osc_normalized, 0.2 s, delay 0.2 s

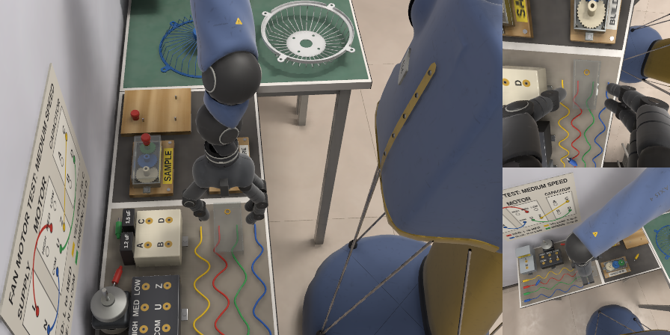R 481 152 73, -2 -1 -100, -99 -11 3, 69, tips 0 -47 176, 15 45 178, -15 45 178. Base. Camera 402 841 1093, 3 -62 -79, -100 -5 0

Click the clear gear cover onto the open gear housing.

[0.003, 0.000, -0.042, 0.000, 0.000, 0.000, 0.08, 0.000, 0.000, 0.000, 0.000, 0.000, 0.000, 0.000, 0.000, 0.000, 0.000, 0.001, 0.001]
